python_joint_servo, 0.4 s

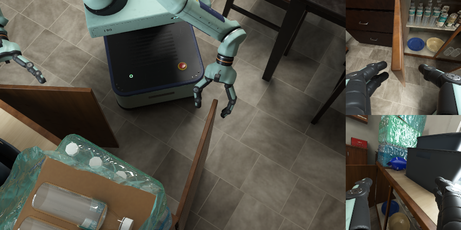R joints 60 16 -9 136 69 96 -118, 460 -506 863, 98 19 -7, 20 -97 14, 152, tips 0 -92 177, 15 90 178, -15 90 178. L joints -51 72 -75 132 101 81 -63, 603 153 683, 59 -35 -73, -51 -86 0, 78, tips 0 50 177, 15 -50 178, -15 -50 178. Torso joints 307. Camera 1152 -76 2012, -38 6 -92, 20 98 -2
right.servo_j([1.052, 0.275, -0.160, 2.366, 1.201, 1.670, -2.054])
right.gripper.move(0.152)
right.move_thumb(0.000, -0.092, 0.177)
right.move_index(0.015, 0.090, 0.178)
right.move_middle(-0.015, 0.090, 0.178)
left.servo_j([-0.895, 1.253, -1.315, 2.302, 1.770, 1.422, -1.100])
left.gripper.move(0.078)
left.move_thumb(0.000, 0.050, 0.177)
left.move_index(0.015, -0.050, 0.178)
left.move_middle(-0.015, -0.050, 0.178)
torso.move(0.307)

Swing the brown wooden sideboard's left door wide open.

right.servo_j([1.054, 0.274, -0.161, 2.366, 1.199, 1.671, -2.054])
left.servo_j([-0.817, 1.242, -1.322, 2.205, 1.727, 1.415, -1.073])
left.gripper.move(0.060)
left.move_thumb(0.000, 0.037, 0.176)
left.move_index(0.015, -0.041, 0.178)
left.move_middle(-0.015, -0.040, 0.178)
